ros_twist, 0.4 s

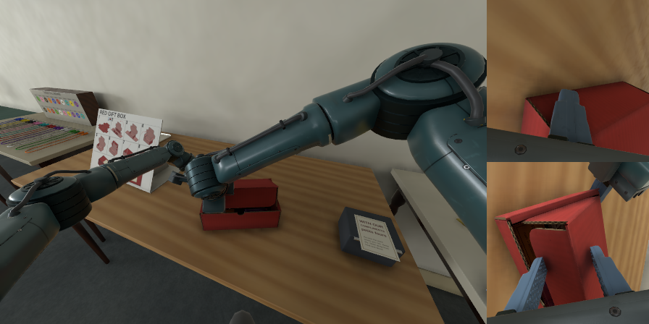R 479 67 909, 63 2 -78, 78 2 63, 53. L 620 105 820, 3 -64 -76, 4 -76 65, 0. Base. Camera 119 0 1245, 85 0 -53, -1 -100 0

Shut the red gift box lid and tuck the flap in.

right_twist: {linear: {x: -0.025, y: -0.002, z: -0.024}, angular: {x: -0.03, y: 0.81, z: -0.01}}
right_gripper: {position: 0.062}
left_twist: {linear: {x: 0.000, y: 0.000, z: 0.000}, angular: {x: 0.00, y: 0.00, z: 0.00}}
left_gripper: {position: 0.000}
cmd_vel: {linear: {x: 0.000, y: 0.000}, angular: {z: 0.000}}
